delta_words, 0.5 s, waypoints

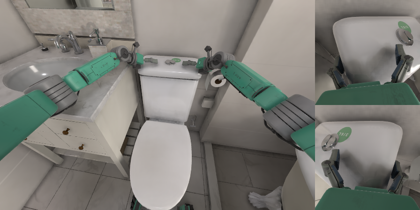R 209 376 686, -39 55 74, 88 47 12, 116. L -56 376 727, 60 55 58, 80 -46 -38, 116. Base. Camera 1217, 0 72 70, 100 0 0

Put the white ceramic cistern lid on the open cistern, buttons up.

R left 20 down 2 tipaway 1 ccw 2 tipleft 1 L right 18 down 1 near 6 tipaway 1 cw 2 tipright 1 B500500500
